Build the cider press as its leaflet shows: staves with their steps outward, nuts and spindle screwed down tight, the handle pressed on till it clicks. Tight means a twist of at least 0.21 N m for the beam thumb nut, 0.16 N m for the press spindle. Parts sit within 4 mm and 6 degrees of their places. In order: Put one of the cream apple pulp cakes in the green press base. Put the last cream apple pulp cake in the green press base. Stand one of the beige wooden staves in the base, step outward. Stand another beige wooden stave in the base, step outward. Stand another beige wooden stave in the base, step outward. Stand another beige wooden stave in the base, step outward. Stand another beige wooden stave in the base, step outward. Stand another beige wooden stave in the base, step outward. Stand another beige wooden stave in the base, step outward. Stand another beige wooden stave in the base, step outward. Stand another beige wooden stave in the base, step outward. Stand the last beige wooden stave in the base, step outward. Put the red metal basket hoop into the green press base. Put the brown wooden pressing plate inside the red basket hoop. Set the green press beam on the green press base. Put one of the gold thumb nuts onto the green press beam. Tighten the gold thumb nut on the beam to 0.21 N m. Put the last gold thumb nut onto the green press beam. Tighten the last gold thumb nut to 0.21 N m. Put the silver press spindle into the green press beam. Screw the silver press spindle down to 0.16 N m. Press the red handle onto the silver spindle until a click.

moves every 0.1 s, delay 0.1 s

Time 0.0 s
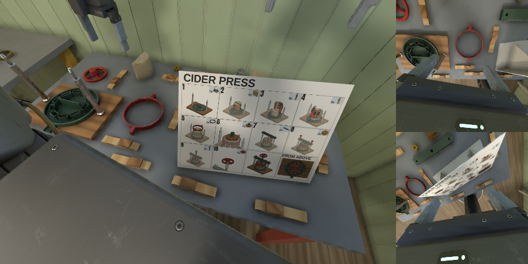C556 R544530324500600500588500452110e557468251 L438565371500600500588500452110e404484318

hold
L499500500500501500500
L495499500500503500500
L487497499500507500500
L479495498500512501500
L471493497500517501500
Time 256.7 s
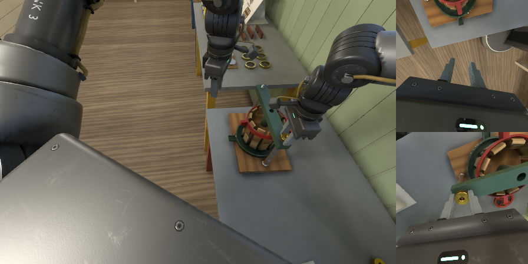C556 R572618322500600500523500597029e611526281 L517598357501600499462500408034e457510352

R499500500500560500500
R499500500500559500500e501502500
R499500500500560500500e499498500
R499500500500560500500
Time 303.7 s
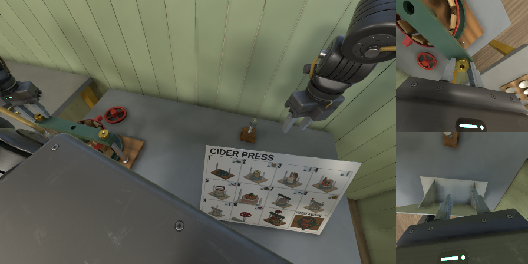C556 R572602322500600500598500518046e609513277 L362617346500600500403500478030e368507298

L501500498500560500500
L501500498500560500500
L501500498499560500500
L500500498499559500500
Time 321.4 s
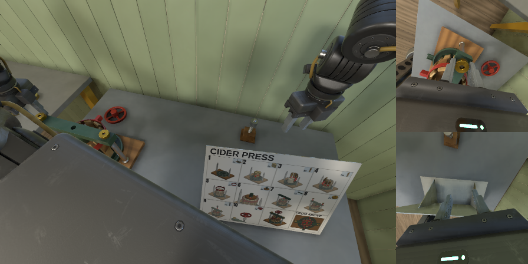C556 R572603322500600500598500518046e609513277 L363618346500600500507500600030e378499306

hold
L500499499500501500500
hold
hold
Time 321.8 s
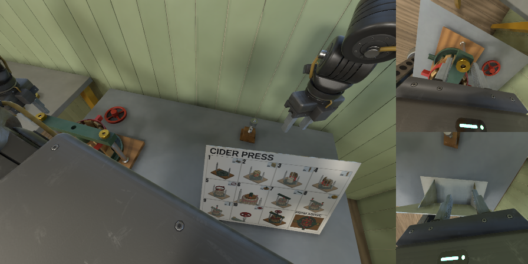C556 R572603322500600500598500518046e609513277 L362617346500600500507501600046e378499307

hold
L501500500
hold
hold
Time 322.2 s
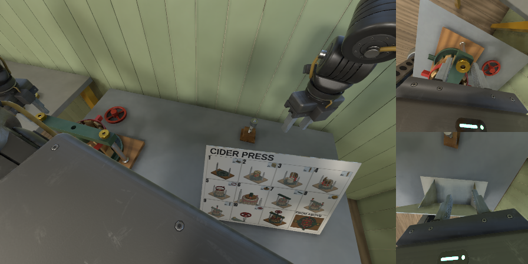C556 R572603322500600500598500518046e609513277 L362618346500600500508500600046e378499306

hold
hold
L500500500
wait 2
R524495493 L503482502501496498508
R549489486500500499500 L508467505502490494500
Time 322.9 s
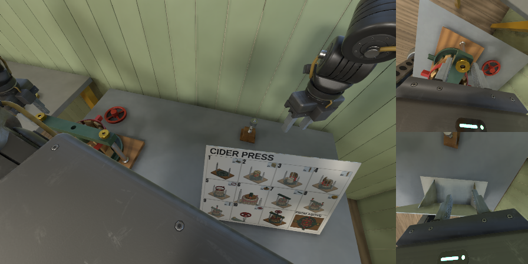C556 R572603322500600500598500518046e609513277 L362618346500600500508500600046e378499306

R566486478500500500500 L519467509504482489500
R563487475e537491460 L530482513505475483500
R540492482 L538499520505474478500
R515495493 L541511526503475475500
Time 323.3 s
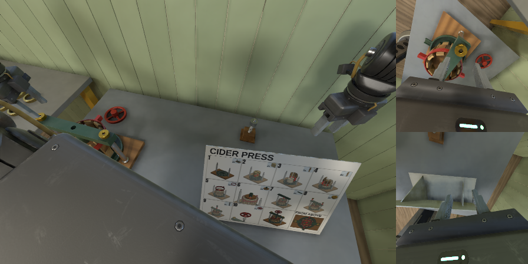C555 R594598315500600500598500518046e623510263 L370608350515599507482496598054e373498298

L546522530500480474500
L552529530497484475500
L558533526495488478500
L559535521492490482500
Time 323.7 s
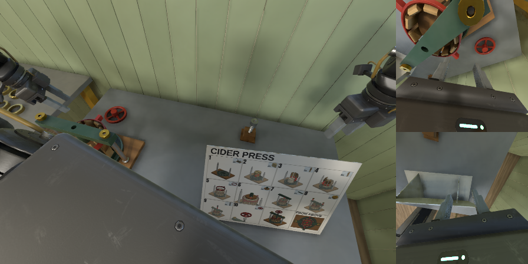C556 R597597313501600500598500518046e625510261 L387615359541590513459505591054e367510297

L559536518489491485500
L559536517487492488500
L560534515485494490500
L562531513484495492500
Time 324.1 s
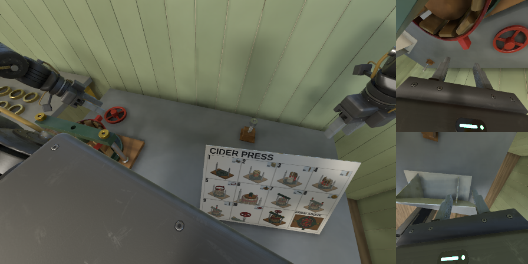C556 R596597314500600500598500518046e624510262 L409628367558581508451527583054e363531309

L565526512484495495500
L566523511484495497500e521579532
L567519509483496499500e532574534
L568517508483497501500
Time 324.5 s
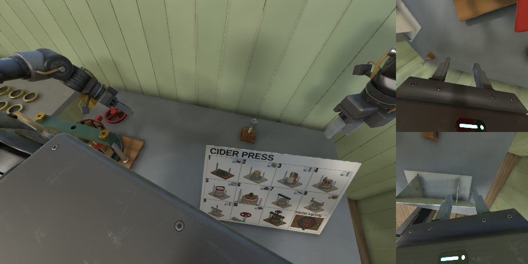C556 R596597314501600500598500518046e624510262 L433639371564577495449547572054e367559320

L568515506483497504500
L569512505484497506500e555533542
L570509503485497508500e558515545
R501500499 L570506502486497510500e560500544
